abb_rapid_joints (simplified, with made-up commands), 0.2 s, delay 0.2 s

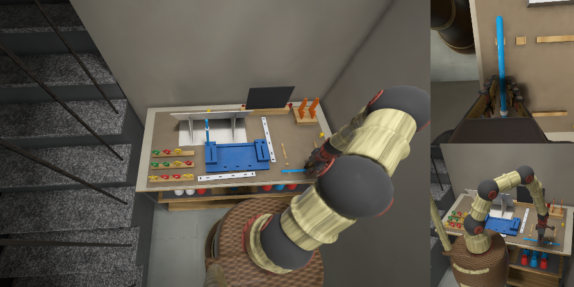R joints 50 30 46 87 0 17 -135, 352 -386 34, 0 0 -100, 100 -9 0, 24. Torso joints 321. Base. Camera 41 176 1035, 48 -6 -88, -14 -99 0
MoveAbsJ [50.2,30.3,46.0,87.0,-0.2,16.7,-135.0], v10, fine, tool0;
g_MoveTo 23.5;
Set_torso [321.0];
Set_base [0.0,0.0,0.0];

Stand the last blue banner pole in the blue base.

MoveAbsJ [50.1,30.3,45.9,87.0,-0.2,16.6,-134.8], v10, fine, tool0;
g_MoveTo 9.9;
